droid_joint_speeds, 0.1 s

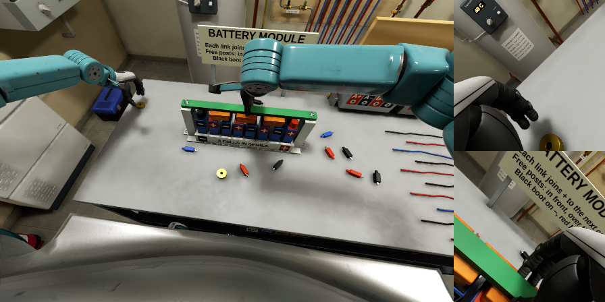R joints 93 14 -95 100 50 -85 90, 500 -1 159, -1 -2 -100, 100 -1 -1, 22, tips 14 28 124, 24 65 125, 6 66 125. L joints 85 56 -104 68 79 -32 22, 601 433 53, 0 1 -100, -100 1 0, 47, tips 15 -16 124, 24 -78 126, 7 -77 126. Torso joints 358. Base. Camera 118 9 539, 51 7 -86, 14 -99 0

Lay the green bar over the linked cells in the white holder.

[-0.01, -0.01, 0.00, -0.01, -0.01, 0.01, 0.00, 0.92, 0.000, 0.000, 0.000, 0.000, 0.000, 0.000, 0.000, 0.000, 0.000, 0.00, 0.00, 0.00, 0.00, 0.00, 0.00, 0.00, 0.52, 0.000, 0.000, 0.000, 0.000, 0.000, 0.000, 0.000, 0.000, 0.000, 0.000, 0.000, 0.000, 0.00]
